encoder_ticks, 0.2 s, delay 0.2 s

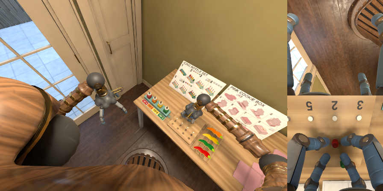R joints 65 50 -106 105 48 -88 32, 565 -249 58, -1 1 -100, 97 25 0, 42, tips 0 -31 179, 31 0 179, 1 31 179, -31 0 179. L joints -82 -52 78 147 58 -115 136, 365 340 268, -1 0 -100, 0 -100 0, 195, tips 0 110 179, 110 0 179, 0 -110 179, -110 0 179. Torso joints 521. Base. Camera 103 21 933, 53 16 -83, 29 -96 0
2788,2621,844,3244,2597,1050,2415,42,0,-31,179,31,0,179,1,31,179,-31,0,179,1118,1460,2933,3721,2712,734,3592,195,0,110,179,110,0,179,0,-110,179,-110,0,179,521,0,0,2048

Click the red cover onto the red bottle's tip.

2787,2620,843,3244,2595,1050,2417,42,0,-31,179,31,0,179,1,31,179,-31,0,179,1118,1460,2933,3721,2712,734,3592,195,0,110,179,110,0,179,0,-110,179,-110,0,179,521,0,0,2048
